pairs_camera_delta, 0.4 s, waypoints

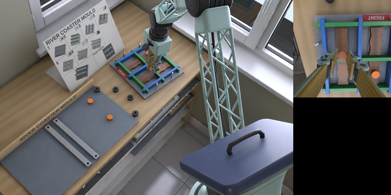R 29 -155 1795, -10 56 82, -53 -73 43, 26. Camera 2289, 9 -55 -83

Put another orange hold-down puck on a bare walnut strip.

position x=+53 y=-34 z=+34 rotation rx=+0.8 ry=+0.9 rz=+0.1 grip=-26
